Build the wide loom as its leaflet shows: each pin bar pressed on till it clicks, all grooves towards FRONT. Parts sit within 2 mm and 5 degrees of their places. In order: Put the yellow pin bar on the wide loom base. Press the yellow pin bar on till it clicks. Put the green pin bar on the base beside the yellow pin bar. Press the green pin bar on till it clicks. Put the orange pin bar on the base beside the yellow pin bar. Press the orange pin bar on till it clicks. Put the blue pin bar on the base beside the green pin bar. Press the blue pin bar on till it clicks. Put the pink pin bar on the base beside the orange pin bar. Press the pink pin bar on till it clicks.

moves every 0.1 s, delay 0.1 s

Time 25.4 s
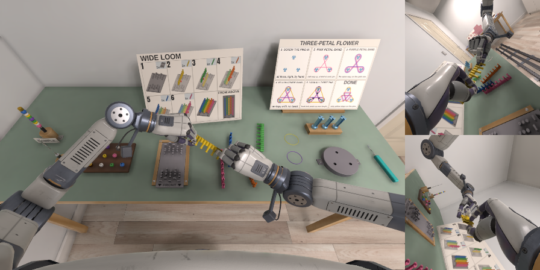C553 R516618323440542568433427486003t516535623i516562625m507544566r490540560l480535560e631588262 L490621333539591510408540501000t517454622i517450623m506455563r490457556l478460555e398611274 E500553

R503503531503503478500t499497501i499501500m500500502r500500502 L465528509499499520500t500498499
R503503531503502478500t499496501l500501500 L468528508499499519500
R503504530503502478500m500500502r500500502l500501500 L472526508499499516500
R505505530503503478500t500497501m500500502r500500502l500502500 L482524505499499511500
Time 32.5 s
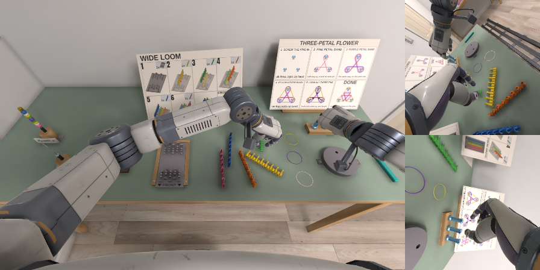C553 R614624358554565553431498572020t515522624i516571625m506543574r490540566l479539560e640575242 L551629339505599513400505499006t515468624i516437626m506456574r490460566l478460559e449593310 E500553

R493507501489511523500 L454496511517501500500
R485511496484507525500e498503510 L452496512518501501500
R477513491481500525500e498502511 L451496512518502501500
R469513484481488520500 L451496512518502501500
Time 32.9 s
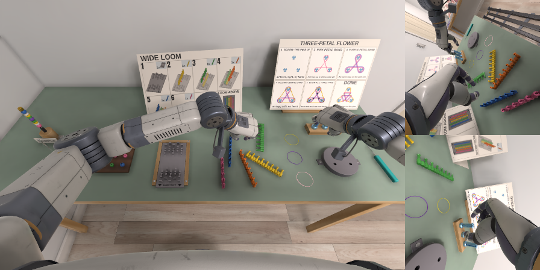C553 R609629356534588533441492581025t515519624i515575625m506543574r490540566l479539560e639577246 L532627345505593537400504502006t515468624i516437626m506456574r490460566l478460559e431594308 E500553

R466510480484476514500 L451497511517501500500
R468507478489468509500 L450497512518501500500
R471504477495465505500 L450497512518501501500
R477502478501463502500 L452497512518502501500
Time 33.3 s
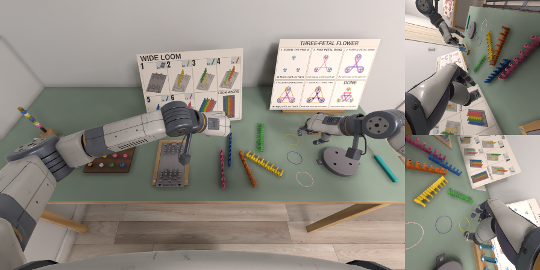C553 R595633347508597521418495557025t515518624i515575625m506543574r490540566l479539560e639576249 L511625350505580560400503505006t515468624i516437626m506456574r490460566l478460559e410593301 E500553

R481502479504463501500 L454497512517502501500
R484502480507464501500 L461498510514501500500
R486501481510465502500 L471498508511500500500
R489501481512466502500 L484499504
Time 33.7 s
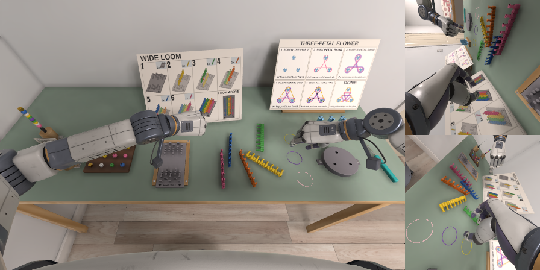C553 R586633339494595529401491508025t515518624i515575625m506543574r490540566l479539560e638580250 L493623355506564576400501507006t515468624i516437626m506456574r490460566l478460559e393591290 E500553

R490500482513467502500 L494499502502500500500
R491500482515467503500
R492499482516467505500
R492499483517469506500
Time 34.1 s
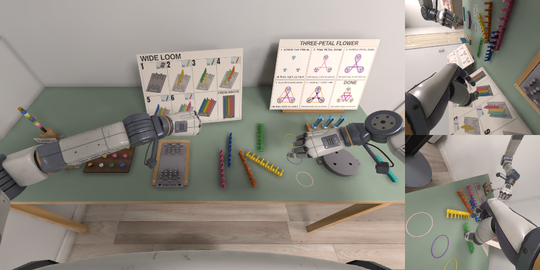C553 R581632331472587540410490458025t515518624i515575625m506543574r490540566l479539560e637583249 L490623356506562579400500507006t515468624i516437626m506456574r490460566l478460559e390590287 E500553

R493501484517471506500
R494508485516474505500
R495517488513479504500
R497526493507487503500
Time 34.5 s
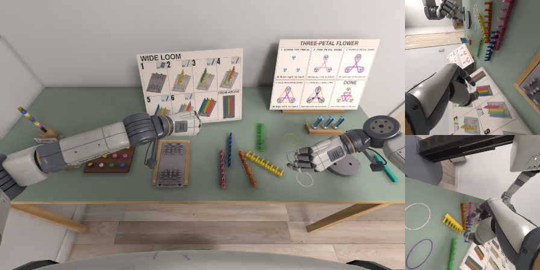C553 R577634325448574544434498425025t515518624i515575625m506543574r490540566l479539560e635587248 L490623356506562579400500507006t515468624i516437626m506456574r490460566l478460559e390590287 E500553

R498532498503495501500
R499531500501499500500
R500526500
R500515500
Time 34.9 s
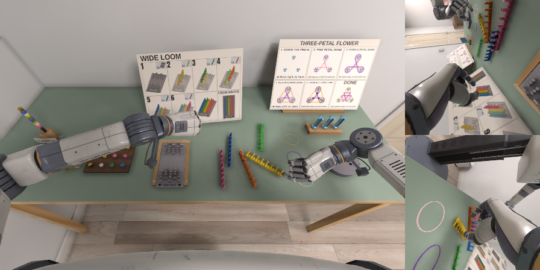C553 R577646324443570543440500420025t515518624i515575625m506543574r490540566l479539560e631594248 L490623356506562578400500507006t515468624i516437626m506456574r490460566l478460559e390590287 E500553

R500506500
hold
hold
R499505502
R497511504
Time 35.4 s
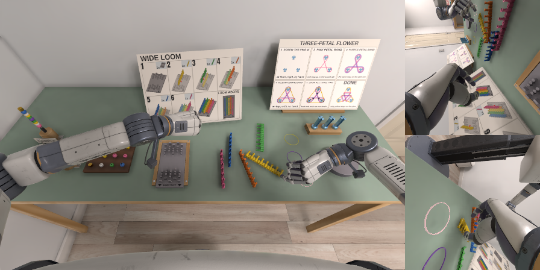C553 R577649324443570543440500420025t515518624i515575625m506543574r490540566l479539560e630596248 L490623356506562578400500507006t515468624i516437626m506456574r490460566l478460559e390590287 E500553

R495513505499500500500e495506508
R495512504
R496511504
R496510502
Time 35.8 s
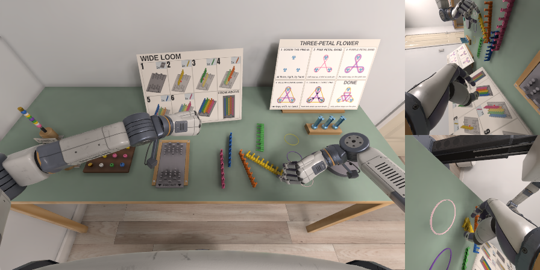C553 R575653326443571542440500420025t515518624i515575625m506543574r490540566l479539560e628599250 L490623356506562578400500507006t515468624i516437626m506456574r490460566l478460559e390590287 E500553

R497507501
hold
R500502500
Ri500500501
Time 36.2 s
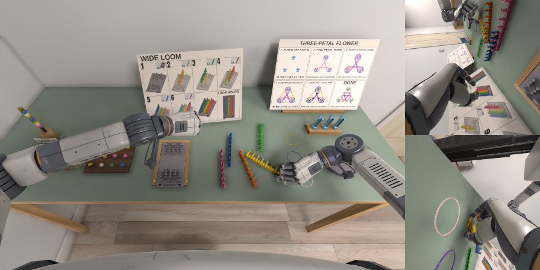C553 R574656326443571542440500420025t514519624i515575625m506543574r490540566l479539560e627600251 L490623356506562579400500507006t515468624i516437626m506456574r490460566l478460559e390590287 E500553

Rt501506500i500497501
Ri500496500
Ri500494500
Rt501505500i500493500
Rt501505500
Ri501492500
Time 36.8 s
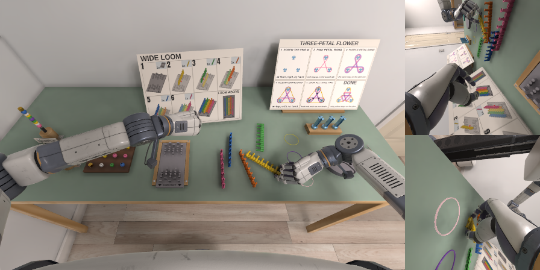C553 R574656326443571542440500420019t514524624i514572626m506543574r490540566l479539560e627600251 L490623356506562579400500507006t515468624i516437626m506456574r490460566l478460559e390590287 E500553

Rt501505500i501491499
Rt501505500i501491499
Rt501505500i501491499
Rt501501499i501495499
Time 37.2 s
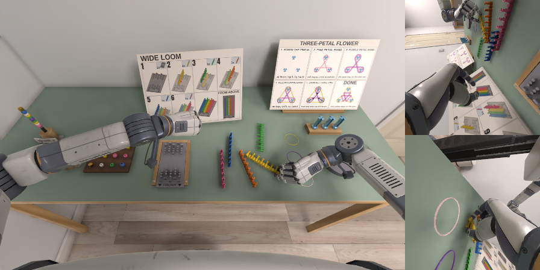C553 R574656326443571542440500420012t514528625i515567626m506543574r490540566l479539560e627600251 L490623356506562579400500507006t515468624i516437626m506456574r490460566l478460559e390590287 E500553

Rt502506498i502491497m500501499r500500499l500501498
Rt502511497i502486496m500500497r500500497l501500497
Rt502514496i503483495l501500497
Rm500500497r500500497l501500497
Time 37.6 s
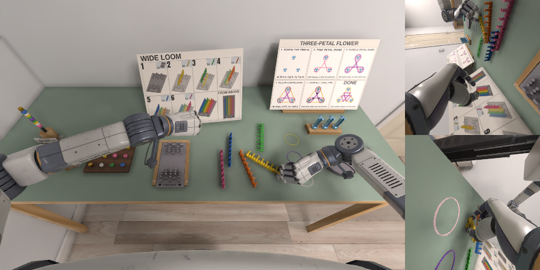C553 R574656326443571542440500420009t514530624i515565625m506543573r490540564l479539559e627600251 L490623356506562579400500507006t515468624i516437626m506456574r490460566l478460559e390590287 E500553

Rm500500497r500500497
Rm500500497l500500497 L501501500
Rm500500497r500500497
Rm500500497l501499501
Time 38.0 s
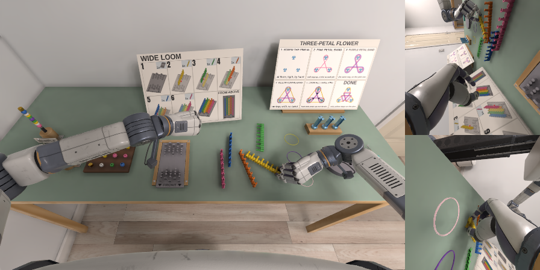C553 R574656326443571542440500420006t514532624i515564625m506543569r491540561l479539555e627600251 L491623356506562579400500507006t515468624i516437626m506456574r490460566l478460559e390591287 E500553

Rt502510497i502488497
hold
Rl501500502
hold
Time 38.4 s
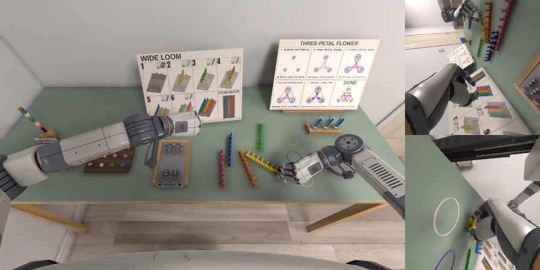C553 R574656326443571542440500420007t514532624i515564625m506543566r491540559l480538556e627600251 L491623356506562579400500507006t515468624i516437626m506456574r490460566l478460559e390591287 E500553

Rl501499502
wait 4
R501492501
R501482501
R500476500
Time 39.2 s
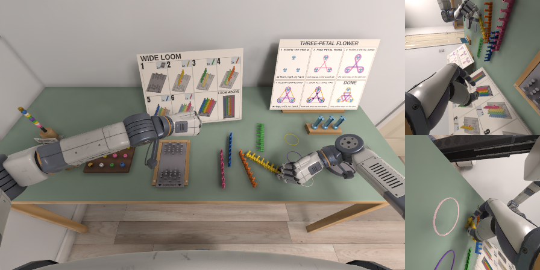C553 R574655326443571542440500420007t514531624i516563625m506543566r491540559l480537558e627600251 L491623356506562579400500507006t515468624i516437626m506456574r490460566l478460559e390591287 E500553

R500478499l500499501
R500486499
hold
Rl501499501
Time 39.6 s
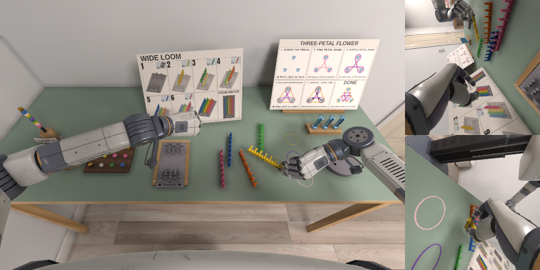C553 R574646326444571542440500420007t514531624i516563625m506543566r491540559l480536558e630596251 L491623356506562579400500507006t515468624i516437626m506456574r490460566l478460559e390591287 E500553

hold
R500498500l501499501 L500500500499500501500
R500486500 L503498499495496502500
R497473501501500499500 L508497499491492503500
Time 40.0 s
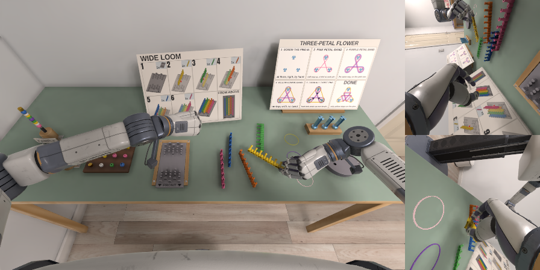C553 R574646326443571542440500420007t514531624i516563625m506543566r491540559l480535559e629596250 L491623356506562578400500507006t515468624i516437626m506456574r490460566l478460559e390590287 E500553

R483470501505503494500 L512496499486488505500e523499523
R467474500510506488500 L513496498482485506500e530496528
R455485500514508483500 L514495497481483506500
R449494500516508481500 L514495497481483507500
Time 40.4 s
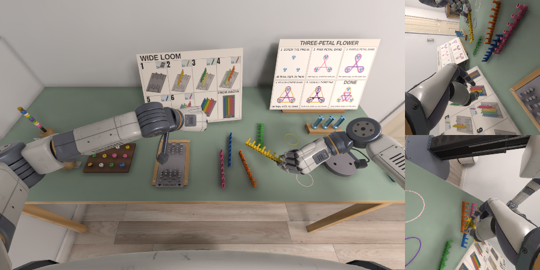C553 R567635327452572549437511423007t514531624i516562625m506543566r491540559l480535560e633591249 L494622355490576565401494492006t515468624i516437626m506456574r490460566l478460559e398590295 E500553

R446500500516509482500 L514496498480484507500
R445501501517509482500 L514496499480484507500
R445501501517509481500 L514496499480483507500
R446500502517509481500e448549534 L513496498481483507500
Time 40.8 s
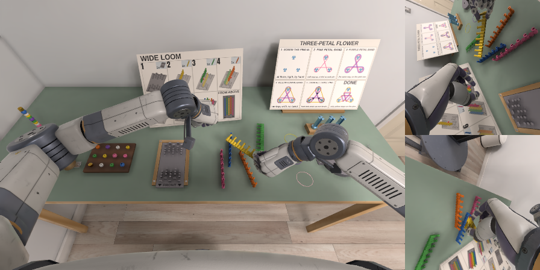C553 R547634327479568570436545437007t514531624i516562625m506543566r491540559l480535560e627598255 L499621353470588536406479472006t515468624i516437626m506456574r490460566l478460559e414588306 E500553

R446500502517510481500e435549534 L513496498481484506500
R446501502517510481500e427543534 L513497499481484506500
R447501502517510481500e425533532 L510500499482485506500
R450502502516509481500e427524528 L507505497484487506500
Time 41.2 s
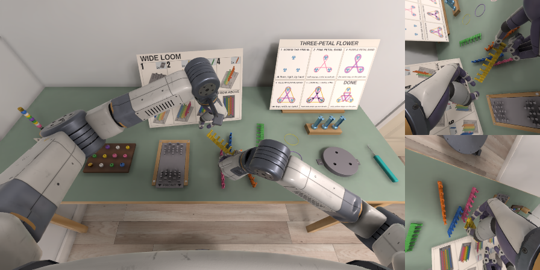C553 R525634329506550586446574460007t514531624i516562625m506543566r491540559l480535560e602617269 L504620351457590501417461459006t515468624i516437626m506456574r490460566l478460559e430584313 E500553

R458502501513507485500 L500510497490491503500
R468502500509505488500 L495514496496496501500
R483501500505503493500 L494511497499499500500
hold
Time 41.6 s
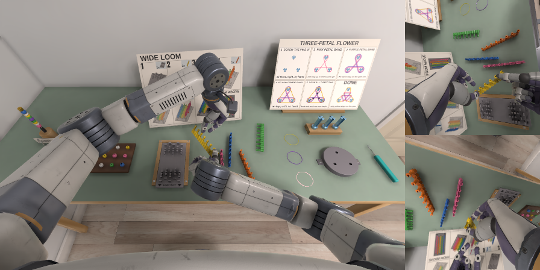C553 R508633329525530592461590482007t514531624i516562625m506543566r491540559l480535560e577624278 L505623349454586481426450456006t515468624i516437626m506456574r490460566l478460559e436584314 E500553

R501501500 L501501500
hold
hold
hold
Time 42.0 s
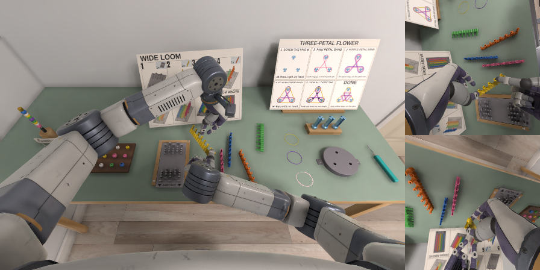C553 R507633329526527592462591484007t514531624i516562625m506543566r491540559l480535560e574624279 L504624349454586481425450456006t515468624i516437626m506456574r490460566l478460559e435585314 E500553

R499500500 L499500500
hold
hold
L496504500499498500500
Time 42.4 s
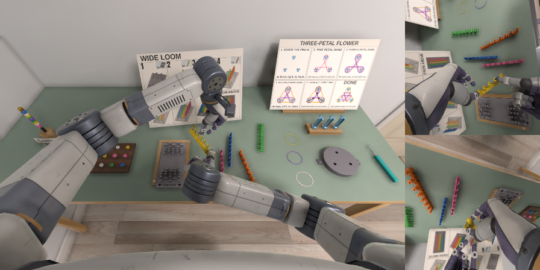C553 R507633329526528592462591483007t514531624i516562625m506543566r491540559l480535560e575624279 L504624349454587481425450456006t515468624i516437626m506456574r490460566l478460559e436585314 E500553

L493508499499497500500
L492510498499497500500
L494509498
L495508498
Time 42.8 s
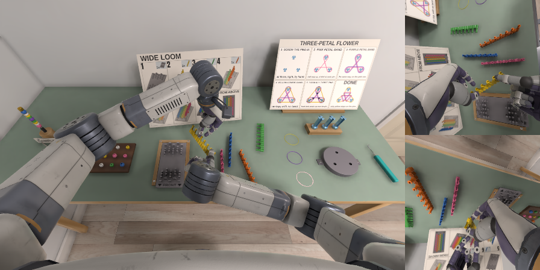C553 R507633329526528592462591483007t514531624i516562625m506543566r491540559l480535560e575624279 L502628348454586478427450454006t515468624i516437626m506456574r490460566l478460559e434587313 E500553

L496508498
hold
L499502499
L500500500
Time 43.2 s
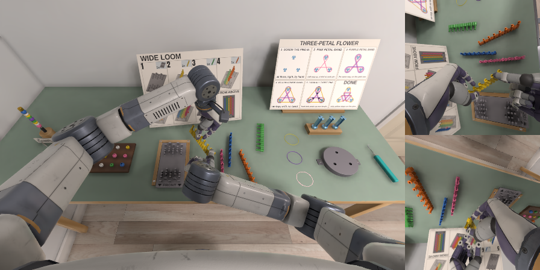C553 R507633329526528592462591483007t514531624i516562625m506543566r491540559l480535560e575624279 L500630347454586478427450454006t515468624i516437626m506456574r490460566l478460559e432588311 E500553

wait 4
L501500500
hold
hold
hold
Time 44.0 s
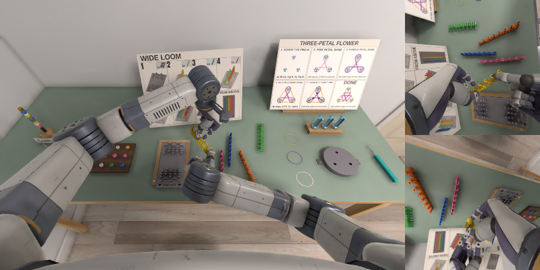C553 R507633329526528592462591483007t514531624i516562625m506543566r491540559l480535560e575624279 L500630347454586478427450454006t515468624i516437626m506456574r490460566l478460559e432588311 E500553

Lt500496500i500506500
hold
Lt500496500i501506500
Lt500496500i501507499
Lt500496500
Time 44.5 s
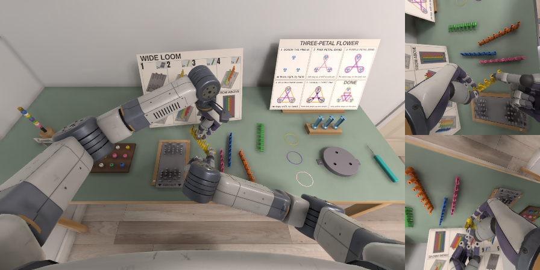C553 R507633329526528592462591483007t514531624i516562625m506543566r491540559l480535560e575624279 L500630347454586478427450454000t515464624i516443626m506456574r490460566l478460559e432588311 E500553

Lt500500499i500502499
Lt500495498i501506498m500501499r500500499
Lt501491497i502510497m500500497r500500497l501500497
hold
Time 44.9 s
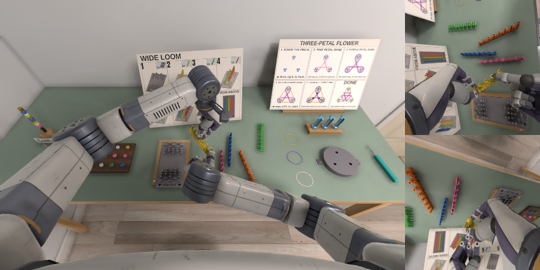C553 R507633329526528593462591483007t514531624i516562625m506543566r491540559l480535560e575624279 L500630347454586478427450454000t515464624i516445626m507456574r490460565l478460559e432588311 E500553

Lm500500497r500500497
Lm500500497r500500497l500500498
Lm500500497l500500498
Lm500500497r500500497l500500498
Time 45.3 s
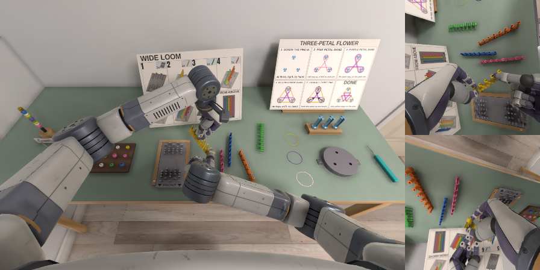C553 R507633329526528592462591483007t514531624i516562625m506543566r491540559l480535560e575624279 L500630347455586478427450454000t515463624i517446626m507456569r490460562l479460556e432588311 E500553

Rt500501500i499503500l501500502 Lm500500497r500500497l501499498
Rt501500500
Rt500501500 Lm500500497r500499498l500499498
Ri499503500l501499501
